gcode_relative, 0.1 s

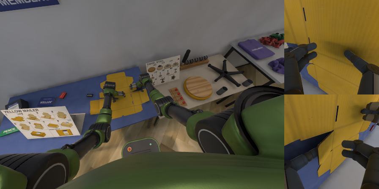R 666 -35 30, 15 70 -70, -22 71 67, 42, tips 0 -30 130, 12 29 130, -12 29 130. L 588 99 33, 10 -45 -89, 0 89 -45, 63, tips 0 38 142, 12 -42 144, -12 -42 144. Base. Camera 96 -13 903, 48 -10 -87, -20 -98 0

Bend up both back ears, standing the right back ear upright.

T1 G91 G1 X-0.2 Y7.9 Z7.5 A0.0 B0.0 C0.0 S42.1
T2 G91 G1 X0.0 Y0.0 Z0.0 A0.0 B0.0 C0.0 S72.0
T2 M100 (thumb) 0.0 1.4 0.3
